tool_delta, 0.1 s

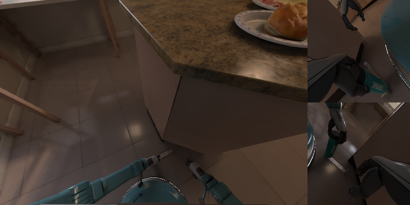R 239 789 -6, 0 100 0, -42 0 91, 46, tips 15 17 124, 24 77 125, 7 77 125. L -5 855 45, 1 99 10, -91 5 -42, 48, tips 16 -13 124, 24 -75 126, 7 -77 126. Base. Head 0 57. Camera 1052, 0 84 54, 100 0 0

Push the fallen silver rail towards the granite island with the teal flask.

R500500500500500500499t500500500i500500500m500500500 L500499499500500500485t503463490i497520495m500518494 B484535500
